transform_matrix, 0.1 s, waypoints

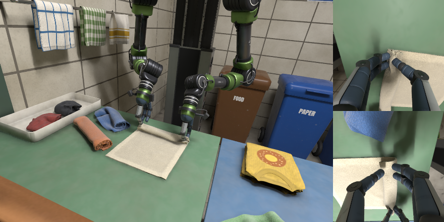R 323 -84 857, 2 0 -100, -100 0 -2, 17, tips 0 -18 145, 12 16 146, -12 16 146. L 317 120 828, 2 0 -100, 100 0 2, 4, tips 0 16 146, 12 -5 147, -12 -5 147. Base. Camera 1011 264 1273, -86 -29 -43, -36 93 8
right matrix: -0.003 -1.000 0.023 0.323 -1.000 0.003 0.003 -0.084 -0.003 -0.023 -1.000 0.857; gripper: 0.017; thumb: 0.000 -0.018 0.145; index: 0.012 0.016 0.146; middle: -0.012 0.016 0.146
left matrix: -0.001 1.000 0.025 0.317 1.000 0.001 0.001 0.120 0.001 0.025 -1.000 0.828; gripper: 0.004; thumb: 0.000 0.016 0.146; index: 0.012 -0.005 0.147; middle: -0.012 -0.005 0.147
base: 0.000 0.000 0.000

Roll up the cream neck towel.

right matrix: -0.002 -1.000 0.016 0.319 -1.000 0.002 0.000 -0.083 0.000 -0.016 -1.000 0.856; gripper: 0.018; thumb: 0.000 -0.019 0.145; middle: -0.012 0.017 0.146
left matrix: -0.001 1.000 0.023 0.318 1.000 0.001 0.001 0.121 0.001 0.023 -1.000 0.827; gripper: 0.000; thumb: 0.000 0.003 0.141; index: 0.012 0.006 0.142; middle: -0.012 0.004 0.143
